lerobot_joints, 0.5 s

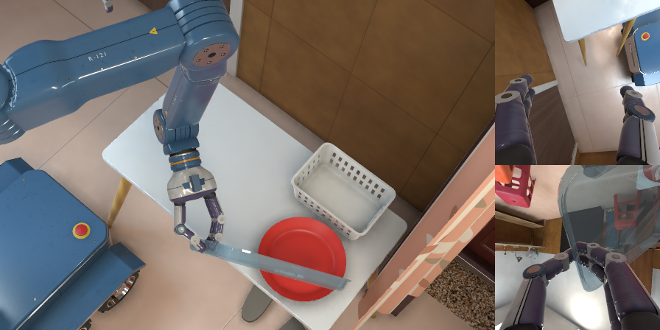R joints 104 28 113 91 70 -85, 249 -509 249, -49 -76 -43, 86 -49 -12, 0, tips 0 -9 145, 12 3 145, -12 7 147. L joints 104 -15 68 39 -30 -40, 628 35 208, 9 -30 -95, -92 33 -19, 126, tips 0 75 145, 12 -74 147, -12 -74 147. Torso joints 773. Camera -133 -809 1541, 39 24 -89, 63 -77 7
{"right_j1.pos": 103.7, "right_j2.pos": 27.9, "right_j3.pos": 112.6, "right_j4.pos": 91.1, "right_j5.pos": 69.6, "right_j6.pos": -85.0, "right_grip.pos": 0, "right_thumb_x.pos": 0.0, "right_thumb_y.pos": -9.3, "right_thumb_z.pos": 144.7, "right_index_x.pos": 11.5, "right_index_y.pos": 3.1, "right_index_z.pos": 145.1, "right_middle_x.pos": -11.5, "right_middle_y.pos": 6.7, "right_middle_z.pos": 147.2, "left_j1.pos": 104.2, "left_j2.pos": -14.8, "left_j3.pos": 68.1, "left_j4.pos": 39.2, "left_j5.pos": -30.4, "left_j6.pos": -39.7, "left_grip.pos": 100, "left_thumb_x.pos": 0.0, "left_thumb_y.pos": 75.1, "left_thumb_z.pos": 145.5, "left_index_x.pos": 11.5, "left_index_y.pos": -74.1, "left_index_z.pos": 146.5, "left_middle_x.pos": -11.5, "left_middle_y.pos": -74.1, "left_middle_z.pos": 146.5, "t1.pos": 773.2}

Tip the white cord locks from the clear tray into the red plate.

{"right_j1.pos": 93.6, "right_j2.pos": 19.3, "right_j3.pos": 98.2, "right_j4.pos": 103.5, "right_j5.pos": 80.3, "right_j6.pos": -101.1, "right_grip.pos": 0, "right_thumb_x.pos": 0.0, "right_thumb_y.pos": 13.6, "right_thumb_z.pos": 131.8, "right_index_x.pos": 11.5, "right_index_y.pos": -14.0, "right_index_z.pos": 136.1, "right_middle_x.pos": -11.5, "right_middle_y.pos": -19.9, "right_middle_z.pos": 130.6, "left_j1.pos": 104.1, "left_j2.pos": -14.8, "left_j3.pos": 68.0, "left_j4.pos": 39.2, "left_j5.pos": -30.4, "left_j6.pos": -39.7, "left_grip.pos": 100, "left_thumb_x.pos": 0.0, "left_thumb_y.pos": 75.1, "left_thumb_z.pos": 145.5, "left_index_x.pos": 11.5, "left_index_y.pos": -74.1, "left_index_z.pos": 146.5, "left_middle_x.pos": -11.5, "left_middle_y.pos": -74.1, "left_middle_z.pos": 146.5, "t1.pos": 773.2}
